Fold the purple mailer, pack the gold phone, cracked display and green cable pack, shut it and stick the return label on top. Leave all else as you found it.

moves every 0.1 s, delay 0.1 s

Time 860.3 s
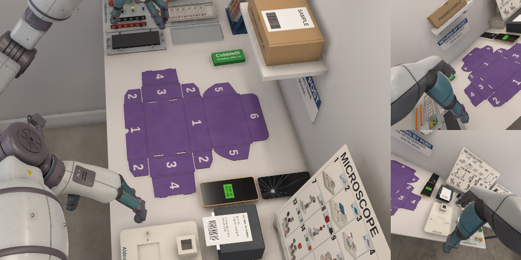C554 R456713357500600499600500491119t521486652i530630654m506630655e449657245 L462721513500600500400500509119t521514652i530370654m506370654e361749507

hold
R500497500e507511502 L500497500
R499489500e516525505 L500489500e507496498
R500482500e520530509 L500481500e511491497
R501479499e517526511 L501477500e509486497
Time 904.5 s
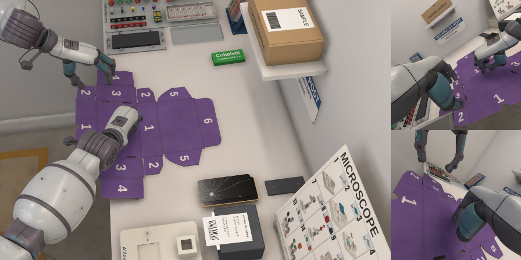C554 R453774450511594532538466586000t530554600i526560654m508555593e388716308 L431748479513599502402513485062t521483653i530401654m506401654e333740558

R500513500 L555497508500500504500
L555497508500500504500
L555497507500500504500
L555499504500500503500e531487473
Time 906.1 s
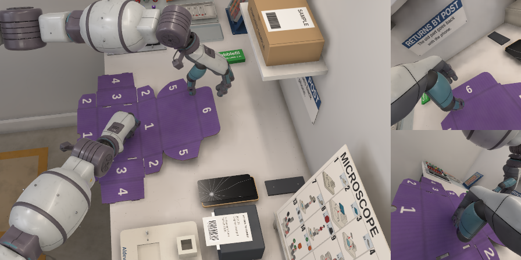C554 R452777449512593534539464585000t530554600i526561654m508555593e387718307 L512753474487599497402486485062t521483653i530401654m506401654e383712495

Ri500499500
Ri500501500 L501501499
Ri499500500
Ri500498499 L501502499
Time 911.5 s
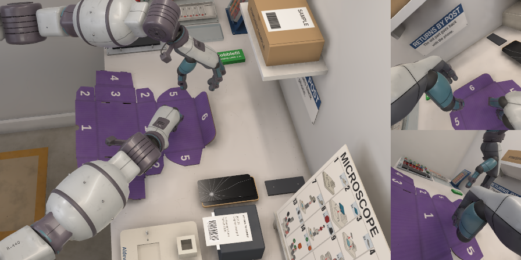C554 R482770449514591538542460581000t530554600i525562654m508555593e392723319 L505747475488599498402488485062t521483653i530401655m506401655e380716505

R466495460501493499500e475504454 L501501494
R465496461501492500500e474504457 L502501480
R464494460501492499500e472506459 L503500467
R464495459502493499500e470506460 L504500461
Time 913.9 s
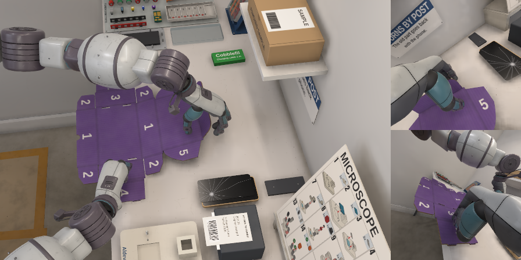C554 R450777412509589546522454586000t530554600i525562654m508555593e365734283 L508768448485599498402485485062t521483653i530401655m506401655e384722484

Ri501495498 L481506497
Ri501494498 L481502497
R500510500 L482502497
Ri501493498 L488501498
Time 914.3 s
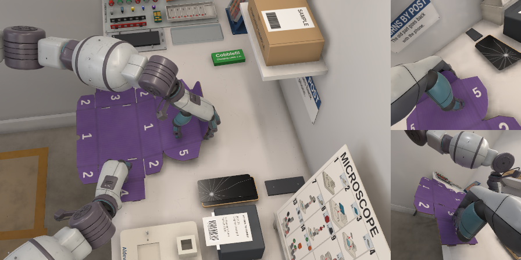C554 R450777412510589546522454586000t530554600i526561654m508555593e365734283 L500770447485599498402485485063t521483653i530400655m506401655e380728493

L495502499499500501500
Li500504500
L500503499500500501500i500505500
Ri501493498 L500502499t500502500i500504500m500499500
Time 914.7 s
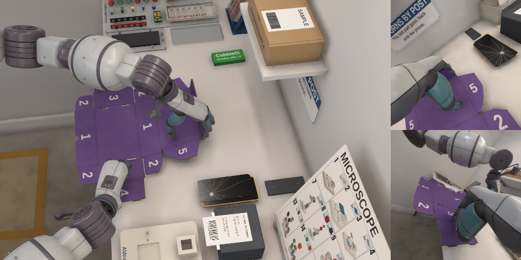C554 R450777412509589546522454586000t530554600i526560654m508555593e365734283 L497770447485599497402485485065t521483653i530397655m506400655e379730496

L494488497500499500500t500505500i500501500m500495500
L485471496500498499500t500509500i500496500m500492500
R500509500498500500500 L478461496501499498500t500511500i500491500m500489500e496492520
L474462496501500498500t500512500i500488500m500489500e496492521
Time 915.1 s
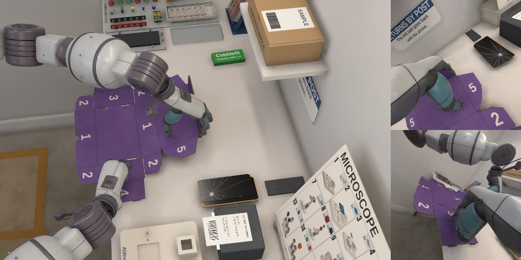C554 R450777412509589546522454586000t530554600i526560654m508555593e365734283 L494764446486599497402486483072t521488653i530395654m506396655e379729498

L472466495500500498500t500512500i500485500m500489500e495494520
R500510499 L469469495500500499500t500509500i500487499m500491500
L466471495i500491499
L464474494500500502500
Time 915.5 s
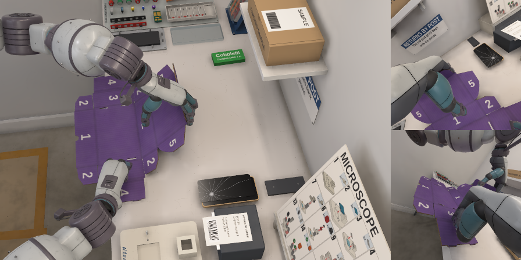C554 R450777412510589545522454586000t530554600i526560654m508555593e365734283 L482749444490600498402490483102t521502653i530377654m506382655e376727508

Ri501494498 L462478493499500503500i500499500
L460482492499500504500i500502501e496498511
L459488493500500504500i500504501e496498511
L458492493500500504500i500505501m500503500e495497513
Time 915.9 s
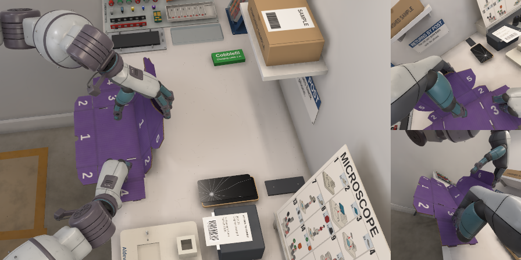C554 R450777412510589545522454586000t530554600i526560654m508555593e365734283 L465738441489599498402488483108t521504653i530373654m506378655e374727513

L458497493i500505500e494486521
L458501493499500504500i500504500m500503499e493473527
L460505493499500504500e492470527
Ri501493497 L462509493499500504500e492474523
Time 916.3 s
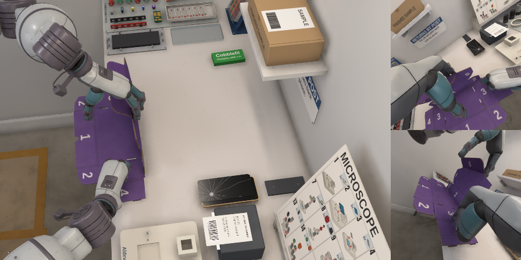C554 R450777412510589545522454586000t530554600i526560654m508555593e365734283 L447736437486599497403485483104t521504653i530379654m506380654e371722522

L464515494499500504500e492487517
L466518494499500504500i500502501m499501501e493496512
Ri501493498 L469522494e493495512
Ri501494498 L471526495500500503500e493500511
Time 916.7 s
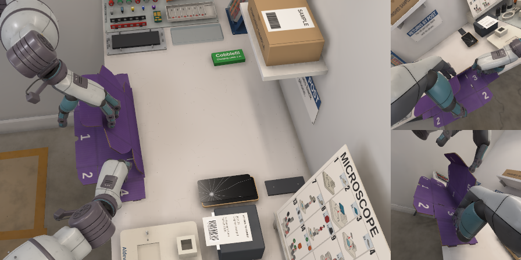C554 R450777412510589545522454586000t530554600i526561654m508555593e365734283 L430741434482598497403482483103t521504653i530380654m506381654e367716531

L474529496e493510508
Ri501491497 L477533496e493517506
L481534497m501500500
L484536497i500499499
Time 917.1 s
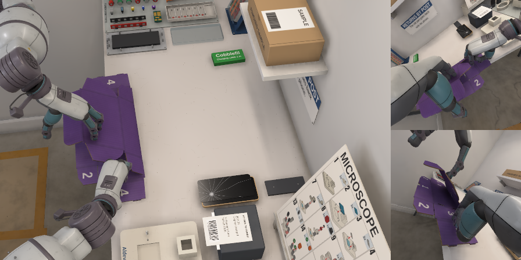C554 R450777412510589545522454586000t530554600i526561654m508555593e365734283 L418752432480598497404480483103t521504653i530381655m505381654e364718535

L490525498499500501500
Ri501492497 L497512498
L501503499
hold
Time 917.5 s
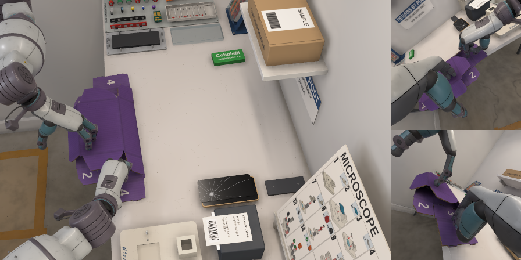C554 R450777412510589545522454586000t530554600i526559654m508555593e365734283 L413762432480598496404480483104t521504653i530381654m506380654e362724536

hold
Ri501493497
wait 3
Lm500502501
hold
hold
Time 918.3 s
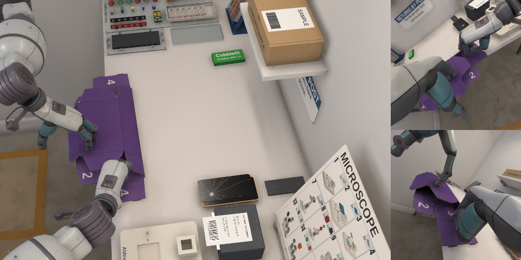C554 R450778412510589545522454586000t530553600i526559653m508555593e365734283 L413762432480598496404480483104t521504653i530380654m506380655e362724536

hold
Lm500501500
Ri501494498
hold
Ri501495498
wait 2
Ri501496498 Lm500501499
Ri500497498
Ri500498499
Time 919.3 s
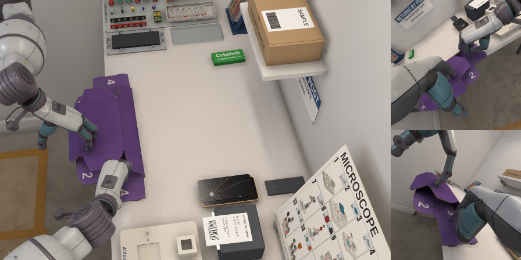C554 R450778412510589545522454586000t530553600i526559653m508555593e365734283 L413762431480598496404480483103t521504653i530380654m506381655e362725536

hold
Ri500499499 Lm500500501
Ri500499499
Ri500500499
Ri500501500
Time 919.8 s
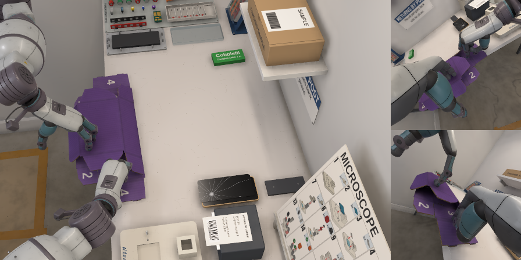C554 R450778412510589545522454586000t530553600i526560654m508555593e365734283 L413762431480598496404480483103t521504653i530380654m506381654e362725536

hold
Ri500501500
Ri499502500 L502500500m500499500
L510487502
Ri499502500 L520470503e507480497
Ri499503500 L528461504
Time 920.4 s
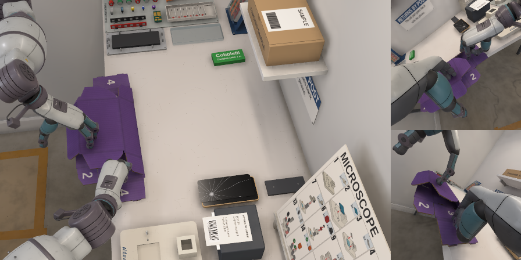C554 R450778412510589545522454586000t530554600i526561654m508555593e365734283 L415758432480598496404480483103t521504653i530380654m506381654e363723535

L533461505500500500500
Ri499503501 L537468506501500499500
Ri499503501 L541472507501500498500
Ri499503500 L544479507500500498500e508483491
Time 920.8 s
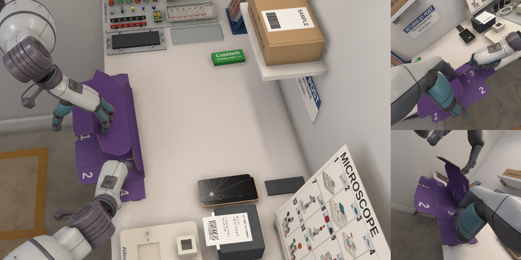C554 R450777412510589545522454586000t530554600i525562654m508555593e365734283 L429742434480598497404480483104t521504653i530380654m506380654e367714532

Ri500501499 L547485508500500497500e508485490
Ri500500499 L550493509501500497500e507491490
Ri499502500 L551499509501500496500e508495487
L551506508e508499486
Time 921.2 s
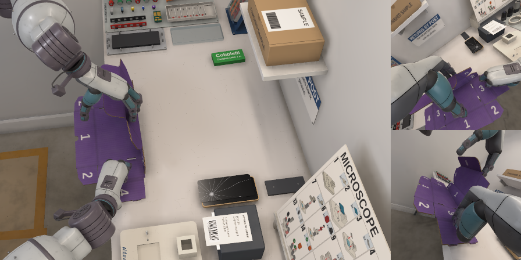C554 R450778412510589545522454586000t530554600i526561654m508555593e365734283 L449736438483599497403483483104t521504653i530380654m506380654e371708527

L549510508500500496500e507501487
Ri499504501 L536499510501500494500
L519481513501500492500
L503466514501500491500
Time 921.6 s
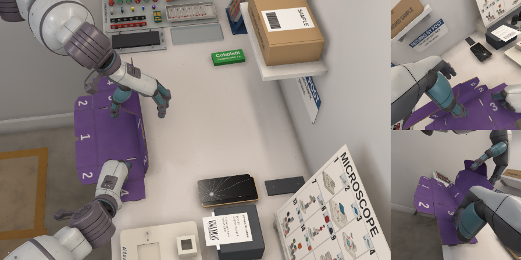C554 R450778412509589545522454586000t530554600i526561654m508555593e365734283 L466736442489599499402489483104t521504653i530380654m506380654e374706522

L494460514501500491500
R501509501 L491458513502500491500e491481517
L491459512502500492500e491479516
L494472508501500495500
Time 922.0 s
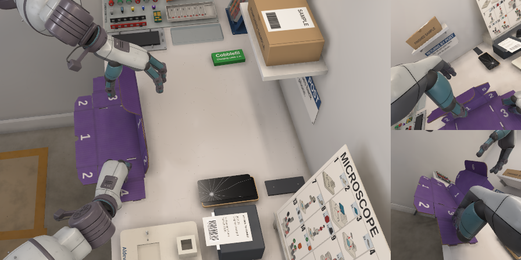C554 R450778412509589545522454586000t530554600i525562654m508555593e365734283 L464718448502600501402502483104t521504653i530380654m506380654e370700528

L499490503
hold
hold
hold
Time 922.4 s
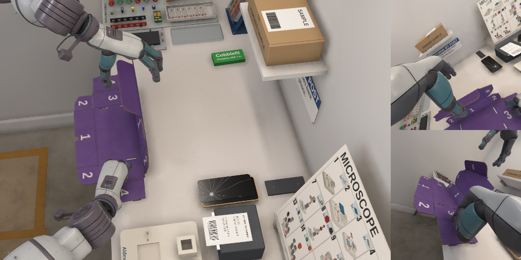C554 R450778412509589545522454586000t530554600i525562654m508555593e365734283 L463713449505600501402505483104t521504653i530380654m506380654e369697531

hold
R501494511498498500500e508494506 L480501510499500495500t500498500i500505500m500503500
R500482523497496499500e516487512 L459501520499499490500t500494500i500508500m500506500
R499481541496494497500e525488523 L447501527499499488500t500491500i500511500m500509500
R498489552496492496500i499500500e529493533 L445501525499500488500t500489500i500511500m500511500
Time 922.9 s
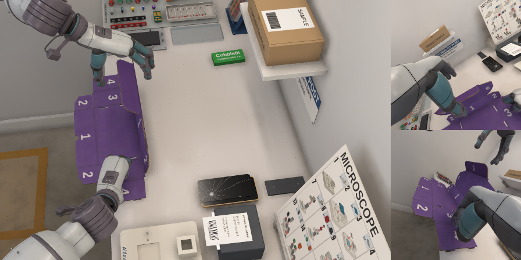C554 R450775416508590543519456588000t530554600i525562654m508555593e368732285 L456713452512599501402512482098t521502653i530385654m506382654e363699539

R498497555495491496500i500499500e531497540 L446508518498500488500t500489500i500511500m500511500
R500500552495492496500i500498500e529497541 L450517512498500488500t500489500i500511500m500511500
R500507541496494497500e521501534 L455530503499500490500t500490500i500511500m500511500
R500513527498496498500e512504523 L460537496499501491500t500491500i500511500m500512500
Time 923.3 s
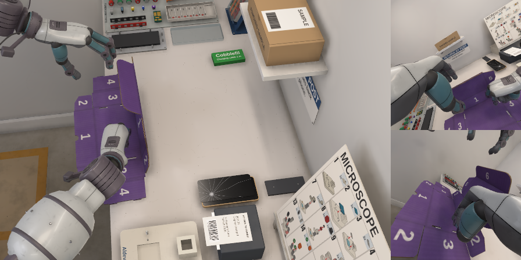C554 R449772438509592538506461592000t530554600i526561654m508555593e381730301 L434716461531595499407531481071t521489653i530398654m506396654e347705557

R500518512499498498500 L466543489499501492500t500491500i500511500m500512500
R500518503500499499500 L471545486499501492500t500491500i500511500m500512500e487530505
R500512500 L473547485499501493500t500491500i500504500m500505500e489531502
R500511499 L476548487499501493500t500490500i500504500m500505500e489533500
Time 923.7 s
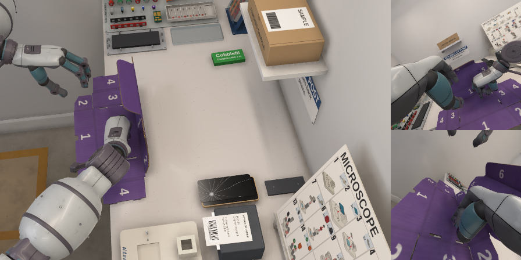C554 R449777445510592537501463593000t530554600i526560654m508555593e384732307 L420732457544590498412543482046t521478653i530412654m506410655e339717562

L483551491499501495500t500499500m500502500e488534500
L491553494499501497500t501490498i500509499m500506499e488532499
L497555497t500499500i500501500m500502500e488528498
Ri500498499 L500556499t500495499i500501500e487527498
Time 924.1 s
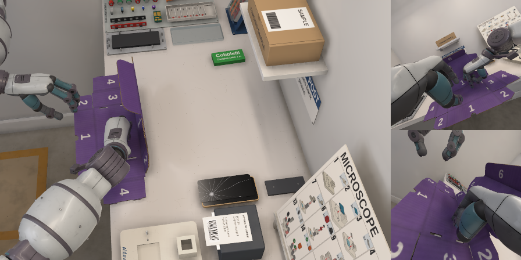C554 R449777445510592538501462593000t530554600i526561654m508555593e383732307 L411753453552586496415550483034t521470653i530417654m506415654e334731562

L501555500t501488498i500505499m500504499e487525498
L502552500t500500501i500498500m500499500e489523497
L502533500t500503501m500499500e494514498
Li500495501
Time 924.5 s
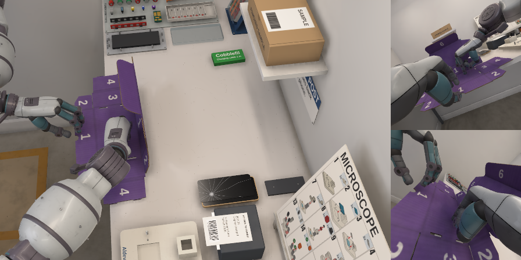C554 R449777445510592538501462593000t530554600i526560654m508555593e383732307 L411776452552586496415550483021t522461652i530421653m506419654e328742561

hold
hold
hold
hold
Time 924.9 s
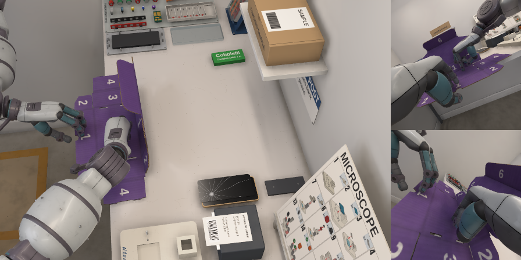C554 R449777445510592538501462593000t530554600i526560654m508555593e384732307 L411779452552586496415550483031t521468653i530416654m506416654e328743560

hold
Ri500499500
hold
Ri500501500
Ri500499499
hold
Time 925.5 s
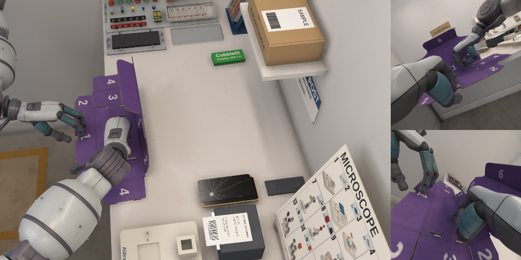C554 R449777445510592538501462593000t530554600i526560654m508555593e383732307 L411779452552586496415550483031t521468653i530416654m506416654e328743560

L502502501
L509504504
L515504507
L515497507
L512489505
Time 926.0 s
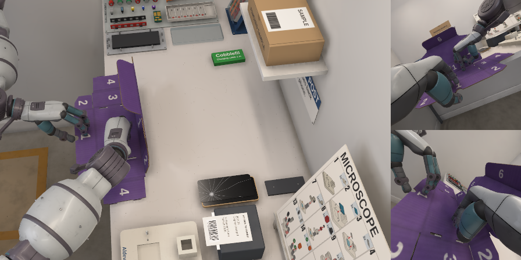C554 R449777445510592538501462593000t530554600i526560654m508555593e383732307 L414780454552586496415550483031t522468653i530416654m506416654e328743561

L511481503500501500500e505486503
L512476503t500496499e507483502
Ri500500499 L516476504t500492499e507485501
L520479504t501489498e507488500
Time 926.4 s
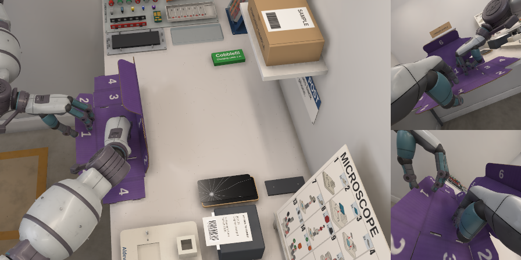C554 R450777445510592538501462593000t530554600i526560654m508555593e384732307 L418773455551586496415550484039t521475654i530416654m506416654e329738562

Ri500501500 L524485505t501488498e508490498
L527491505t501488498e508492498
Ri500501500 L529500506t501488498e507497496
Ri500501500 L529506506t501490498e506500495
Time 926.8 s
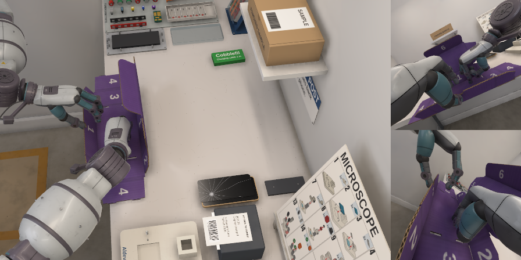C554 R450777445510592538501462593000t530554600i526561654m508555593e384732307 L427766457551586496415550483034t521471653i530416654m506416654e332734562

Ri500502500 L526515505t501492499e504504495
Ri500502500 L521519504t500495500
Ri500502500 L513516503t500497500
Ri500502500 Lt501500501
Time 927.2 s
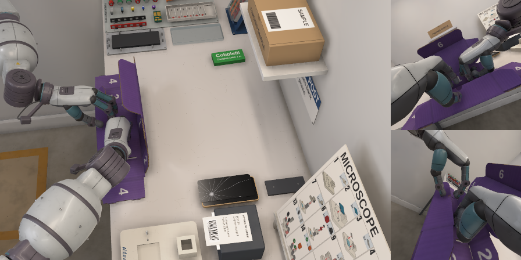C554 R450777445510592538501462593000t530554600i526561654m508555593e383732307 L436770459551586496415550483025t521462652i530416654m506416654e334734560

Ri500502500 Lt501502501
Lt501504501
Ri500503500 L506509502t501505502
Lt501506502
Lt501507502
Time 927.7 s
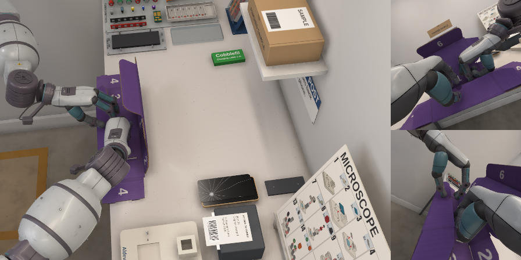C554 R449777445510592538501462593000t530554600i525562654m508555593e383732307 L436770459551586496415550483025t521462652i530416654m506416654e334734560

Ri500503500 Lt501508502
Ri500503500 Lt501509502
Ri500503500 Lt501510502
Ri500504500 Lt501511502
Lt501512502
Lt501512502
Lt501513502
Lt501513502
Lt501514502
